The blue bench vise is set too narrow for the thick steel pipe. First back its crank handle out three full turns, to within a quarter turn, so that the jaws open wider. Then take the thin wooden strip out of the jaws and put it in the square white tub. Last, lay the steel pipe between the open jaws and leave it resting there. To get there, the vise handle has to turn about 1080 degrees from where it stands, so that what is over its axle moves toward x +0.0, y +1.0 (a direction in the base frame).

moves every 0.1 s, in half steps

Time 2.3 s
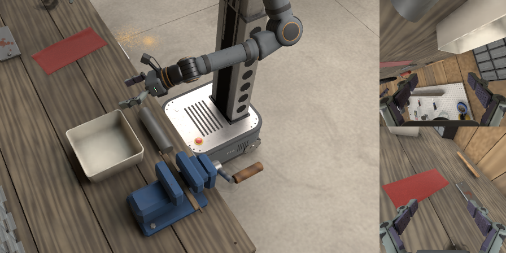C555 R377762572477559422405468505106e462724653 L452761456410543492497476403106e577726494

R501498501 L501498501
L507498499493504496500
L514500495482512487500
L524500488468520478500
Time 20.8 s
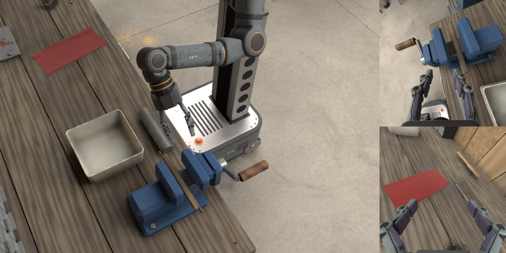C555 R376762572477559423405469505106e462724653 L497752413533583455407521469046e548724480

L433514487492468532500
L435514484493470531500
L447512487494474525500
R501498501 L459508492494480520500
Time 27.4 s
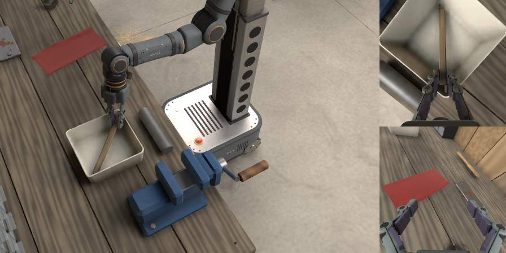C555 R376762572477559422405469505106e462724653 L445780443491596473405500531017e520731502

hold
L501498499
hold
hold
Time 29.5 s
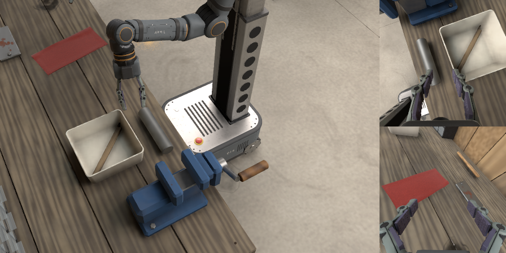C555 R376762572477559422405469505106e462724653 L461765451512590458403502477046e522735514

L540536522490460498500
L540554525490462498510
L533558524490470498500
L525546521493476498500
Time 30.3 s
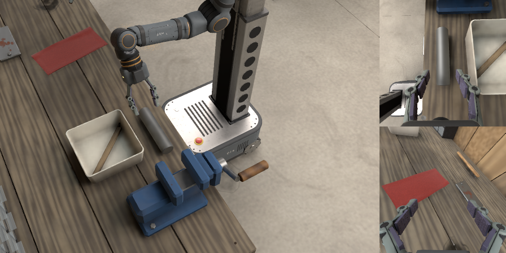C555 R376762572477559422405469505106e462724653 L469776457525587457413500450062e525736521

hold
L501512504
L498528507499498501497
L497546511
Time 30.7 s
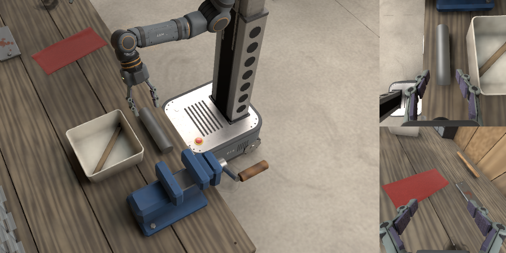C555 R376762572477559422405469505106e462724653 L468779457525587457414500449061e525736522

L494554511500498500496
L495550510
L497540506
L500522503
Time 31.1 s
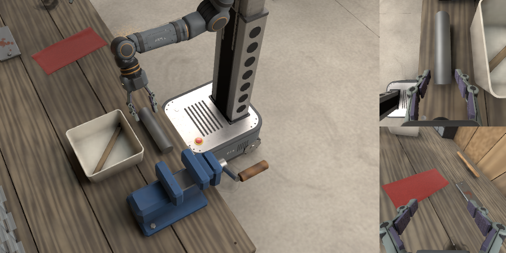C555 R376762572477559422405469505106e462724653 L467788459526586457414501449058e524736522

hold
hold
L503500500500500503460
L503500500500500503460
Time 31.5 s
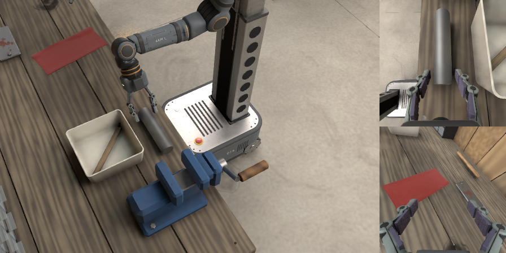C555 R376762572477559422405469505106e462724653 L467788459525587457414500449057e524736522

L503500500500500500460
L503498500500500500460
L501498499500500500460
L503498500500500500490
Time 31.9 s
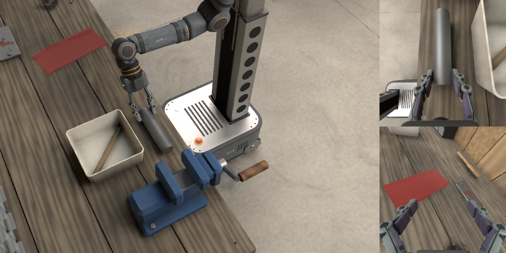C555 R376762572477559422405469505106e462724653 L467788459526587457414500449041e524736523

L501498499500500500490
L501498499500500500490
hold
hold
L503498500
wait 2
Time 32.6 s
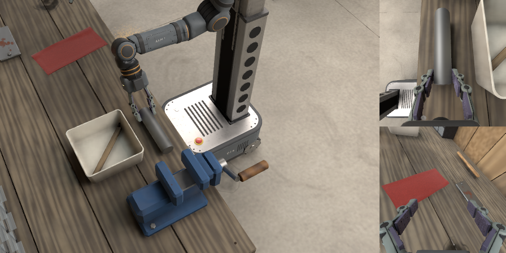C555 R376762572477559422405469505106e462724653 L467788459526587457414500449041e524736522

L506478495496500498500
L509454489494500497500
L515422478489500494500
L521400470483500491500
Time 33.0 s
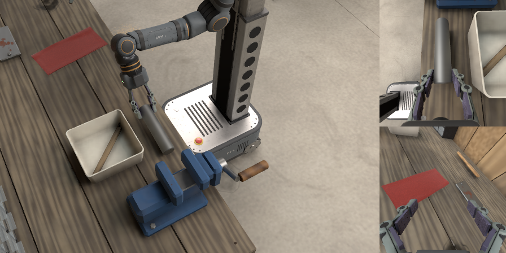C555 R376762572477559422405469505106e462724653 L469780457527585454414500449041e524736523

L531392454481500488500
L539394442481500488500
L546406429482500490500
L548420422482500490500
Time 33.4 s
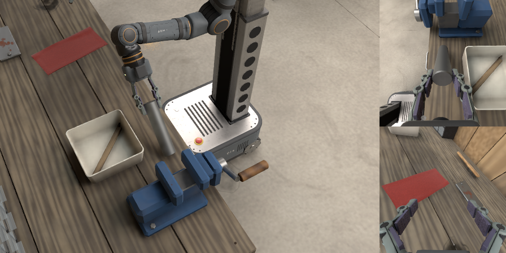C555 R376762572477559422405469505106e462724653 L475763447532578446414500449041e525736519

L551436420483500491500
L548444419483500491500
L535434429482500490500
L517414443481500488500
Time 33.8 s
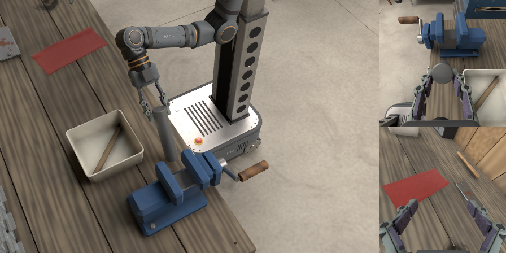C555 R377762572477559422405469505106e462724653 L482753433536571439414500449041e529736508

L500396456478500488500
L490386466478500488500
L485388473478500488500
L485396475481500488500
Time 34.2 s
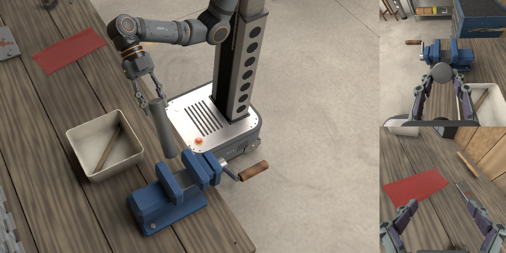C555 R376762572477559422405469505106e462724653 L480735427541561432414500449041e523732503

L489414480482500490500
L493436484486500494500
L497462491490502495500
L500480497
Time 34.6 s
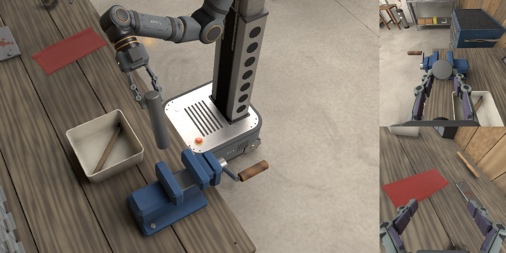C555 R376762572477559422405469505106e462724653 L478725424543554428414500449040e518730502

hold
hold
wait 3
L515500483
L527504461
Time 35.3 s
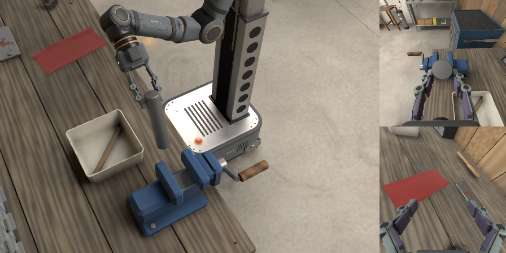C555 R376762572477559422405469505106e462724653 L478725423542554428414500449040e518730501

L545510433
L558516413
L567520399
L567520396
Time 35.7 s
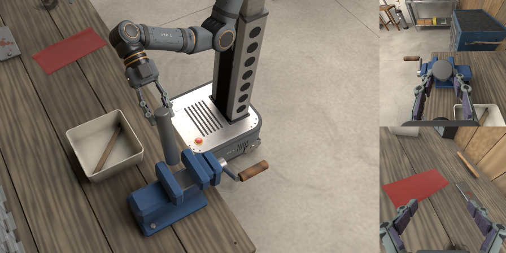C555 R376762572477559422405469505106e462724653 L487729410542555428414500449040e528728489

L561520407500500500500
L548522428
L527524464500500500500
L504526499501500501500
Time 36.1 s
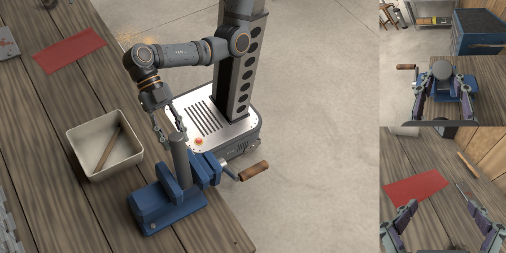C555 R377762572477559423405468505106e462724653 L495733395542555428414500449040e537724480

L480530538
L465546563506500503500
L460568571511500506500
L466586560514498506500
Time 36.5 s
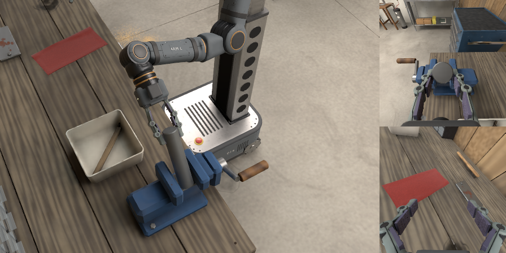C555 R376762573477558422405469505106e462724653 L490738404542556428414499449040e533727486

L485598528511500506500
L503600503
L515598486506500503500
L513582488
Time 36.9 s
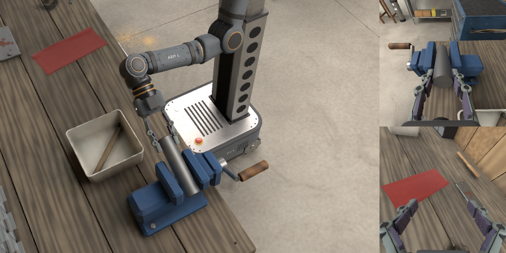C555 R376762572477559422405469505106e462724653 L489755406541560431414500449040e533730491

L509564495
L504548499
L503530500
hold
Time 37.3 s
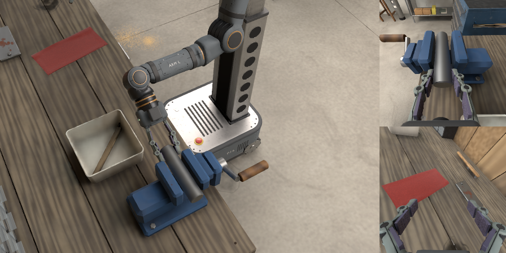C555 R376762572477559422405469505106e462724653 L489765405541560431414500449040e533730492

hold
hold
hold
L503500500501500501515
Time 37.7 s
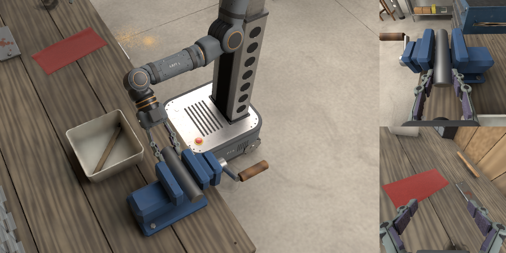C555 R376762572477559422405469505106e462724653 L490766405541560431414500449040e533730492

hold
hold
hold
L501496501
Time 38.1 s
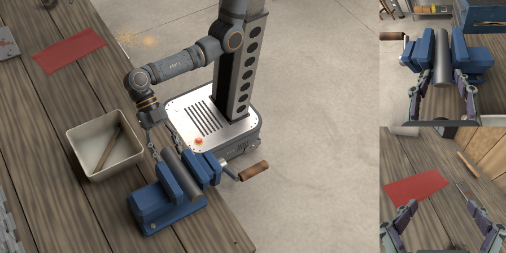C555 R376762572477559422405469505106e462724653 L490766405540561432414500449055e533730492

L495484510
L489468521500500500510
L482446533
L479428542500500500531
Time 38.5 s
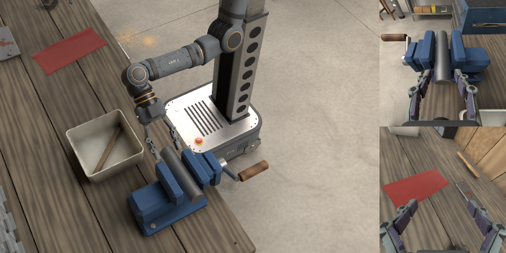C555 R376762572477559422405469505106e462724653 L488761408540561432414500449055e532731493

L477418543
L480418540499500499540
L485432531
L491450522
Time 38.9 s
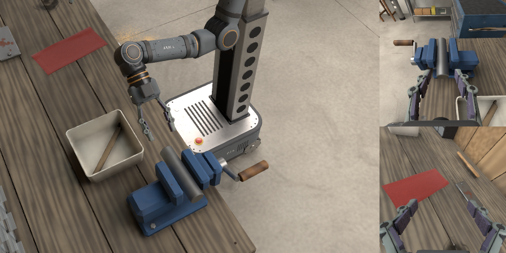C555 R376762572477559422405469505106e462724653 L484748415540561431414500450059e529731495

L497470511
hold
hold
hold
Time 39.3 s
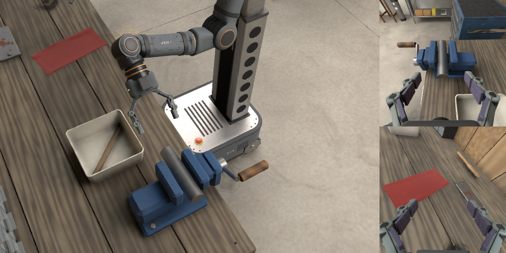C555 R376762572477559422405469505106e462724653 L483744416540561431414500449095e528731496

hold
hold
hold
hold
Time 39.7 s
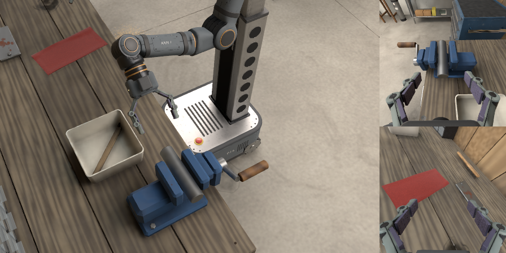C555 R376762572477559422405469505106e462724653 L483744416540561431414500449095e528731496

hold
hold
hold
hold
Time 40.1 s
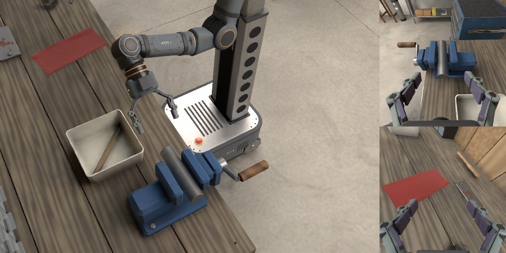C555 R376762572477559422405469505106e462724653 L483745416540561431414500449095e528731496

done
